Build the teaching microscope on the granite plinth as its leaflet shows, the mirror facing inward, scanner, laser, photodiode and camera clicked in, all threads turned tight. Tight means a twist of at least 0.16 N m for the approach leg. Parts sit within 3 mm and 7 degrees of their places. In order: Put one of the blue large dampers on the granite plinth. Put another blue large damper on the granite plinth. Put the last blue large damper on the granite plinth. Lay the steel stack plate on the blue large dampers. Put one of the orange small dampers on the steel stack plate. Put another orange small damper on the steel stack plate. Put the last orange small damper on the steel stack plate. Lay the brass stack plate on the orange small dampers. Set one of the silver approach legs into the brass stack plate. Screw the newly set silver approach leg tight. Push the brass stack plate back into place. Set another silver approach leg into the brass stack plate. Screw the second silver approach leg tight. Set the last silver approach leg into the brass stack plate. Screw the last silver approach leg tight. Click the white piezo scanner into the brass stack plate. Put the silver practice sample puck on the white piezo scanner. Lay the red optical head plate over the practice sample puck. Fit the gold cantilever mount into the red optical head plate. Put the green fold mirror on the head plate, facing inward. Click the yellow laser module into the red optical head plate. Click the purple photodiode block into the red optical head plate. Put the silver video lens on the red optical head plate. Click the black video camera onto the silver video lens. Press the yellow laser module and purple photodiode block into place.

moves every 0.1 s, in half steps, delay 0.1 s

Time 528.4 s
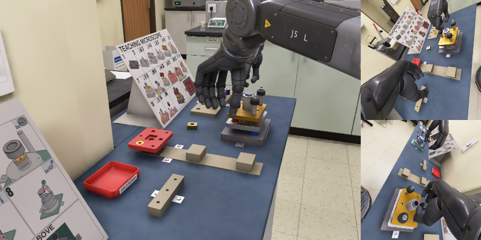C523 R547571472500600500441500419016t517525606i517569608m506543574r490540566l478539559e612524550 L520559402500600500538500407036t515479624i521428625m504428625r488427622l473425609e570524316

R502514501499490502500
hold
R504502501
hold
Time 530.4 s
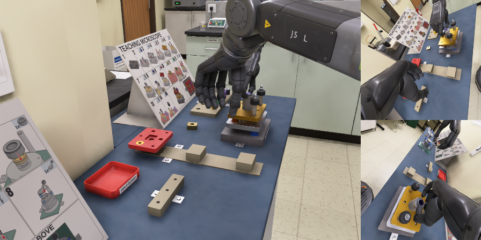C523 R546579472500600500449500414016t517525606i517569608m506543574r490540566l478539559e610529549 L520559402500600500538500407036t515479624i521428625m504428625r488427622l473425609e570524316

R503474505
R502464501
R503462500
R504476501
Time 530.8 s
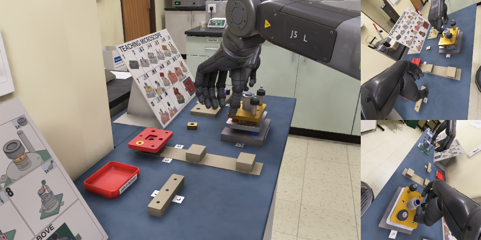C523 R547573473500600500449500414016t516525606i517569608m506543574r490540566l478539559e611527550 L520559402500600500538500407036t515479624i521428625m504428625r488427622l473425609e570524316

hold
hold
hold
R510494519500504500500 L491506513500494500500t500503500i500497500m500497500r500497500l500497500
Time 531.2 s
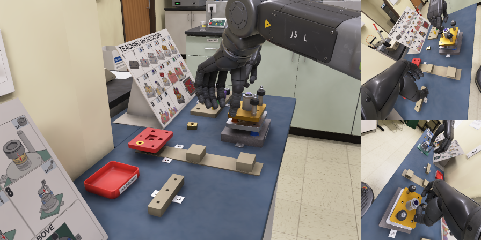C523 R547571473500600500449500414016t516525606i517569608m506543574r490540566l478539559e612526550 L520559402500600500538500407036t515479624i521428625m504428625r488427622l473425609e570524316

R521490540500510500500 L478518528500488500500t500509500i500491500m500491500r500491500l500492500
R534486564500518500500e559492536 L462530547500480500500t500514500i500486500m500486500r500486500l500486500
R542484582500522500500t501500500e579492543 L450538560500472500500t500517500i500483500m500483500r500483500l500487499
R547482595500526500500e591496542 L442544566500468500500t500518500i500482500m500482500r500483500l500487497
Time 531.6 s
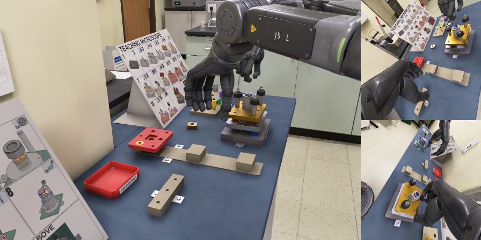C523 R552569483500600500441500419016t516525606i517569608m506543574r490540566l478539559e619525555 L513564409501600500548500412056t515489624i521417625m504417625r488417622l472414610e566521320

R549480599500528500500e600498537 L437546569499468502500t500518499i500483500m500482500r500483500l500486494
R550482597500528500500e600504532 L437550569500466503500t500515499m500485500r500485500l500488495e440490578
R549480599500528500500e600506526 L435548571500466503500i500492499l500492496
R550482597501528498500 L437550569502466501500l499496498
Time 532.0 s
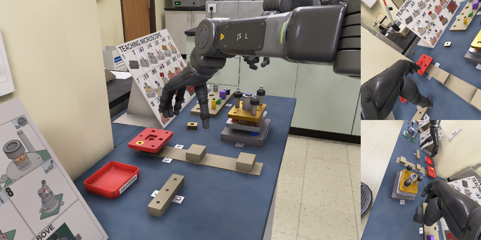C523 R561566504499600500426499433017t517525606i517569608m506543574r490540566l479539559e640525563 L500575424501600500567499426096t515510623i521397625m504396626r488396622l473399604e554515335

R552480599501528498500 L434548570502466501500
R551480600501526498500 L434550570500466503500
R549480596500526500500 L437548569500466503500
R543480585500524500500 L443542562500470503500
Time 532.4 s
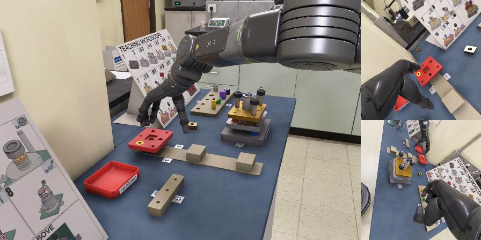C523 R572562525500600500414500449017t517525606i517569608m506543574r490540566l478539559e660528566 L485586438501600500583499445096t515512623i521396625m504394625r488394622l472396603e543516355

R536484571501520498500 L451534550500474503500e479518585
R528486551501514498500 L465524534502480501500e486510565
R518490531501510498500 L477516520502488501500e492512543
R509494514 L488504508500494503500
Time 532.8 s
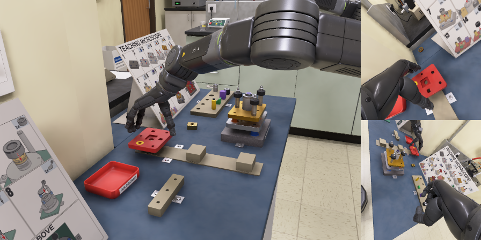C523 R578559539500600500408500461017t517525606i517569608m506543574r490540566l478539559e672531566 L476593449501600500591499459096t515512623i521396625m504394625r488394622l472396602e538519373

L497502500
hold
L500498497
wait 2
L500498497
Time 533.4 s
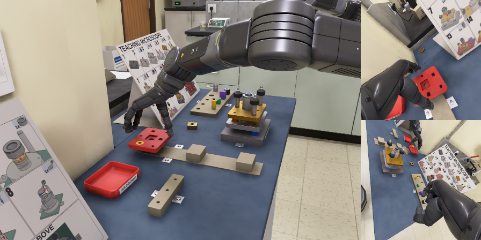C523 R579559541500600500407500462017t517525606i517569608m506543574r490540566l478539559e674532565 L475593449500600500592500461096t515512623i521396625m504394625r488394622l472396602e537520375

R500498494 L498498496
hold
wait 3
L503510497
L504522495
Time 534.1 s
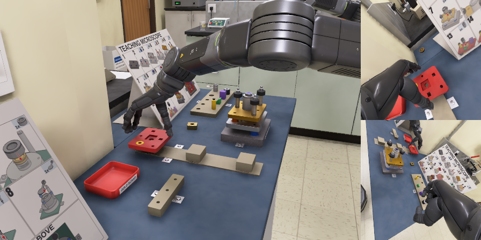C523 R579559540501600500407501462017t517525606i517569608m506543574r490540566l478539559e673532565 L475594449500600500592500461096t515512623i521396625m504394625r488394622l472396602e537520375

L502526494
L501518496
L500510497
L501502498
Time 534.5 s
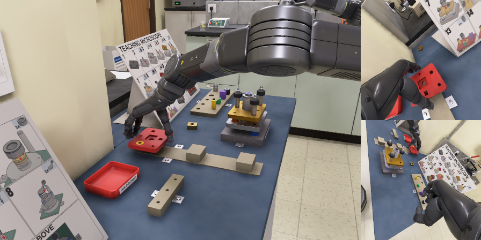C523 R579559540501600500407501462017t517525606i517569608m506543574r490540566l479539559e673532565 L475598449500600500592500461096t515512623i521396625m504394625r488394622l472396602e537523375

hold
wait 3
L500498497t500490502i500504501m500505500r500505500l501503502
L500500497
Lt500491501
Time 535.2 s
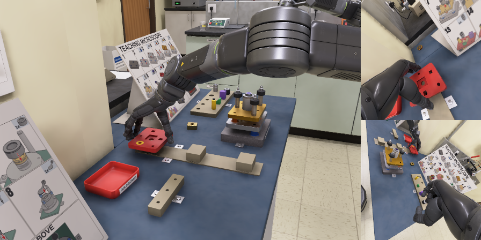C523 R579559540501600500407501462017t517525606i517569608m506543574r490540566l478539559e673532565 L475599449500600500592500461096t515510623i521397625m504395625r488395622l472396603e537523376

Lt500495500i500495499m500505500r500504500l500502501
Lt500501500m500505500r500504500l500502501
L501500498501500498500m500505500r500504500
L501498498m500505500r500504500
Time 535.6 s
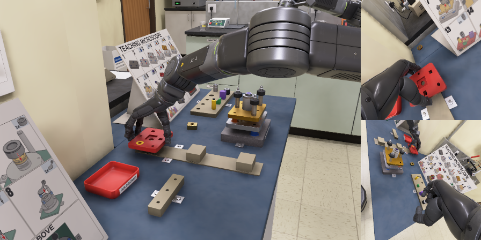C523 R579559540501600500407501462017t517525606i517569608m506543574r490540566l478539559e673532565 L475599449500600500592500461088t515504624i521399626m504402625r488401622l472400605e537523376

Lt500495501i500499500m500501500r500502500l500503501
Lt500487501i500503501m500502500
Lt500479501i500508502m500504500l500502501
L500490497t500479501i500509502m500506500r500503500
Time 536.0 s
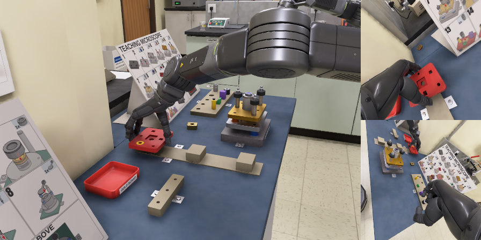C523 R579559540501600500407501462017t517525606i517569608m506543574r490540566l478539559e673532565 L475599449501600500592500461087t515503625i521398626m504403625r488403622l472403606e537524375

L500484497i500509502m500509500r500505501l500501501
L501472498
R503496497 L506460500t499481500
Re500500500 L514442502e507468495
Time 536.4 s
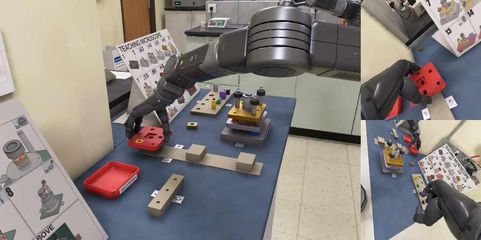C523 R579559540501600500407501462017t517525606i517569608m506543574r490540566l478539559e673532565 L475597449501600500592500461084t516501625i521401626m503403625r487403622l472404607e537523375

L524432505r500504500e511458494
L539428510
L552432514
L561438519
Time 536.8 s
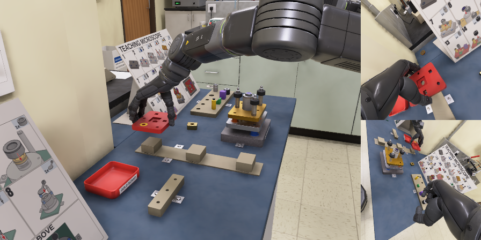C523 R579559540501600500407501462017t517525606i517569608m506543574r490540566l478539559e673532565 L480584450500600500592500461084t516501625i521401626m503403625r487403622l472404607e539515373

L568448520
L574456522500502500500e514462502
L575464520e514464505
L579470522t498481500i500507501m501508500r501505500e513468506
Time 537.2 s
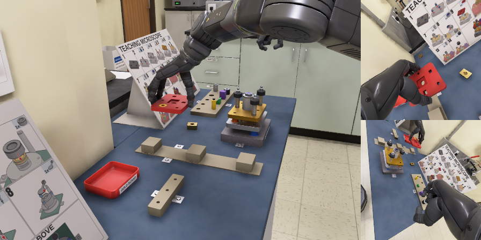C523 R579559540501600500407501462017t517525606i517569608m506543574r490540566l478539559e673532565 L494573455500600500592500461084t516501625i521401626m503403625r487403622l472404607e542507372

L579474522e512472511
L581474523500502500500e514468517
L581480523
L582480524
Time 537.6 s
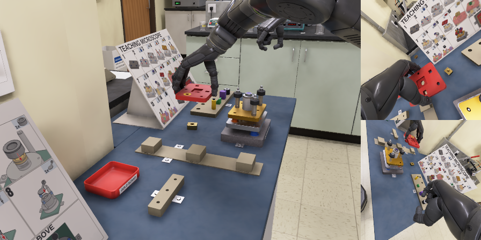C523 R579559540501600500407501462017t517525606i517569608m506543574r490540566l478539559e673532566 L510568460500600500592501460083t515501624i521402626m504403625r488403621l472404607e545500374

L581480523500502497500
L581480523
L581482523500502500500e518470534
L581486523e520470538
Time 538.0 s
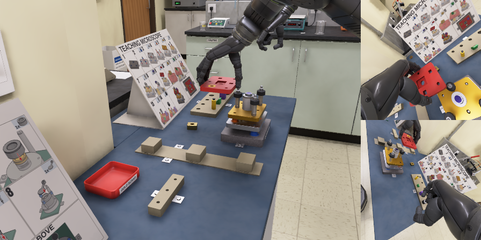C523 R579559540501600500407501462017t517525606i517569608m506543574r490540566l478539559e673531566 L528565466500600500591500459083t515501624i521402626m504403625r488403621l472404607e547495378

L579492522e517478541
L565504517e511488536
L548514512e506494532
L524520505e502500523
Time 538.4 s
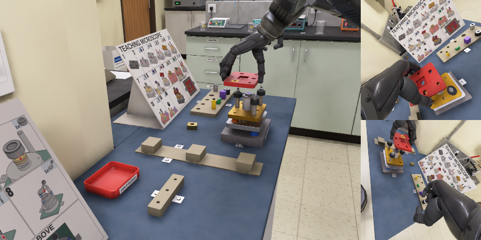C523 R579559540500600500407500462017t517525606i517569608m506543574r490540566l478539559e673532566 L544564471500600500591500458083t515501624i521402626m504403625r488403621l472404607e551490387

L510518501
L503510497
L503500497t498480501i500505501
hold
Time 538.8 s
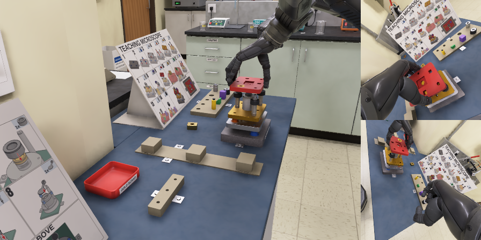C523 R579559540501600500407501462017t517525606i517569608m506543574r490540566l479539559e673531566 L547568472500600500591500458083t515501624i521402626m504403625r488403621l472404607e551490390

L501496498500502500500
hold
L500496497
hold
L503500497
